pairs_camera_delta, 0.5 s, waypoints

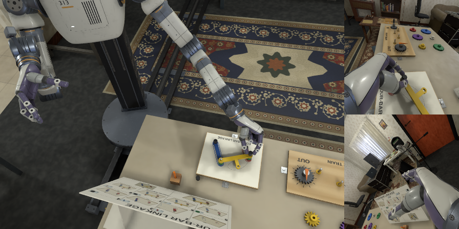R -335 -41 705, 87 46 -17, -49 78 -40, 96, tips 15 -12 123, 21 106 124, 4 106 125, -13 107 122, -28 104 102. L 291 136 951, -1 98 21, -99 -5 16, 4, tips 16 -33 124, 16 -60 125, 7 -45 64, -10 -42 57, -22 -41 52. Base. Camera 949, -10 -57 -82

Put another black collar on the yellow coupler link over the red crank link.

L: position x=+1 y=+4 z=+5 grip=-4 thumb thumb_x=+1 thumb_y=-7 thumb_z=-2 index index_x=+1 index_y=+6 index_z=-2 middle middle_x=+0 middle_y=+0 middle_z=+0 ring ring_x=+0 ring_y=+0 ring_z=+0 little little_x=+0 little_y=+0 little_z=+0
